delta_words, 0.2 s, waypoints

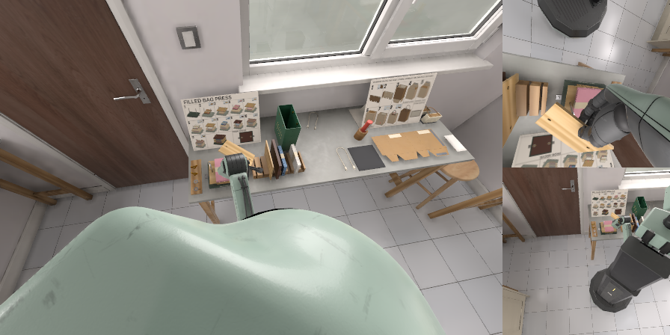R -76 738 474, 8 45 89, -48 80 -36, 1, tips 20 47 148, 31 66 150, 8 67 150, -14 51 67. Base. Head 34 60. Camera 1661, 0 86 50, 100 0 0

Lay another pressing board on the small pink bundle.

R left 15 down 6 near 14 tipaway 8 ccw 7 tipright 6 close 1t502518493i498491497m499492496r500500500 B500500500
